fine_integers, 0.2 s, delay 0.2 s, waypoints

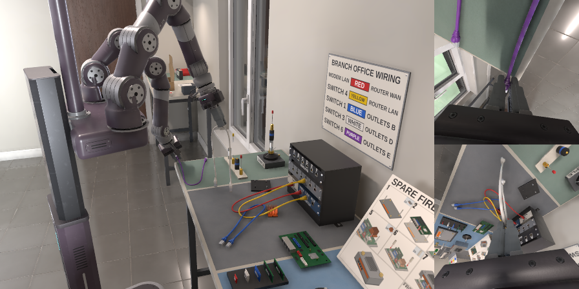R 424 -159 307, 23 -35 -91, 83 56 -1, 4. L 394 214 33, 45 32 -83, -89 22 -40, 12. Base. Camera -237 -1248 735, 47 80 -38, 86 -51 -2
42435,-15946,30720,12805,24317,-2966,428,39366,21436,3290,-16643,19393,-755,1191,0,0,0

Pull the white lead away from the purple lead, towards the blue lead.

47939,-12344,31190,13233,24067,-3013,0,39361,21490,3276,-16558,19470,-815,0,-7,24,-5
